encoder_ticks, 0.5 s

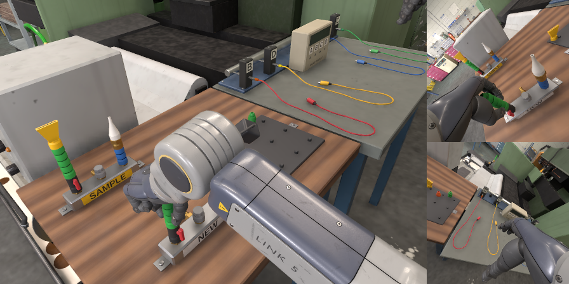R joints -55 81 52 105 -64 -101 -36, 493 -132 1160, 0 0 -100, 100 0 0, 96, tips 15 -12 123, 21 106 124, 4 106 125, -13 107 122, -28 104 102. L joints 82 63 -64 77 62 -67 -8, 503 539 985, 4 1 -100, -99 -15 -4, 13, tips 15 -31 124, 24 -59 125, 6 -59 125, -10 -43 56, -22 -42 51. Torso joints 618. Base. Camera 181 642 1369, 68 -42 -60, -56 -83 -5
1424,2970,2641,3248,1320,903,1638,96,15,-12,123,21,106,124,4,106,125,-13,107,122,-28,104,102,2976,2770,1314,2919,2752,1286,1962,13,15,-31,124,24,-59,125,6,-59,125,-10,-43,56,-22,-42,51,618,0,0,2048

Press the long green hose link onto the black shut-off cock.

1423,2970,2641,3253,1320,901,1634,96,15,-12,123,21,106,124,4,106,125,-13,107,122,-28,104,102,2980,2779,1308,2926,2760,1282,1971,0,16,-50,118,22,-50,122,5,-50,121,-10,-43,55,-21,-41,51,619,0,0,2048
